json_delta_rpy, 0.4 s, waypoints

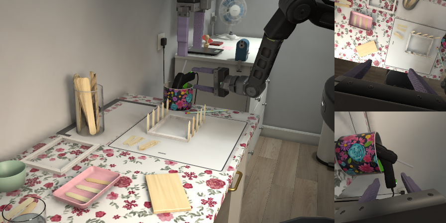R 669 -157 113, 98 -21 -5, 7 9 99, 65. L 537 336 335, 0 0 -100, 0 -100 0, 110. Camera 241 1235 511, 35 -87 -36, -92 -38 3

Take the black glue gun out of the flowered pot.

{"right": {"position": {"x": 34.2, "y": -7.0, "z": -3.7}, "rotation": {"roll": -0.4, "pitch": -2.0, "yaw": 0.0}}, "left": {"position": {"x": -0.1, "y": -0.1, "z": 0.3}}}
